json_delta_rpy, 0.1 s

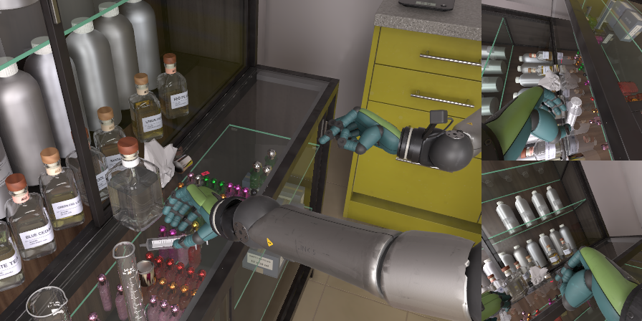R 585 -13 125, 80 52 -30, 60 -73 33, 0, tips 21 44 80, 18 46 124, 6 43 75, -10 40 66, -23 38 60. L 769 231 36, 68 22 -70, -39 92 -10, 27, tips 14 -26 124, 21 -68 126, 4 -67 125, -12 -64 122, -28 -64 109. Camera 442 760 645, 30 -75 -59, -93 -38 0

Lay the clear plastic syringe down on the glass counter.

{"left": {"position": {"x": -10.7, "y": 0.4, "z": 13.0}, "grip": 0.55, "thumb": {"thumb_x": 0.1, "thumb_y": 3.3, "thumb_z": 0.1}, "index": {"index_x": 0.0, "index_y": -3.9, "index_z": 0.0}, "middle": {"middle_x": 0.0, "middle_y": -4.3, "middle_z": 0.0}, "ring": {"ring_x": 0.0, "ring_y": -3.7, "ring_z": 0.1}, "little": {"little_x": -0.6, "little_y": -4.5, "little_z": 0.1}}}
